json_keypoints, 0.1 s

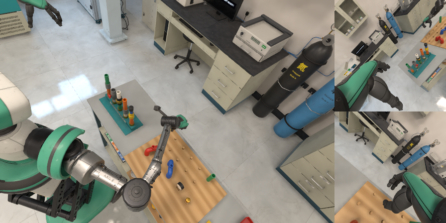R 388 -576 216, 1 -1 -100, 87 -50 1, 37, tips 15 21 124, 24 73 125, 6 73 125, -10 40 66, -21 39 60. L 480 133 565, 0 0 -100, -62 78 0, 96, tips 15 12 123, 21 -106 124, 4 -106 125, -13 -107 122, -28 -104 102. Base. Camera -155 -541 1111, 57 4 -82, 27 -95 15
{"right": {"points": [386.3, -574.8, 335.6, 363.0, -561.2, 215.2, 412.3, -589.8, 216.0], "thumb": [14.9, 20.9, 124.2], "index": [23.7, 73.1, 124.8], "middle": [6.0, 72.7, 125.0], "ring": [-10.0, 40.1, 66.0], "little": [-21.4, 38.9, 59.5]}, "left": {"points": [479.8, 132.6, 685.3, 443.9, 178.1, 565.2, 515.9, 87.1, 565.3], "thumb": [15.1, 12.0, 123.1], "index": [21.1, -105.7, 124.2], "middle": [4.0, -106.2, 125.3], "ring": [-12.5, -106.9, 121.5], "little": [-28.1, -104.4, 102.2]}, "base": [0.0, 0.0, 0.000]}

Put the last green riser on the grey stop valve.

{"right": {"points": [361.6, -626.1, 323.0, 338.5, -611.1, 202.7, 386.2, -642.8, 203.2], "thumb": [15.0, 21.1, 124.2], "index": [23.6, 72.5, 124.8], "middle": [6.0, 72.3, 125.0], "ring": [-10.0, 40.1, 65.8], "little": [-20.7, 39.0, 59.0]}, "left": {"points": [480.2, 132.6, 685.1, 444.2, 178.1, 565.1, 516.3, 87.2, 565.1]}}
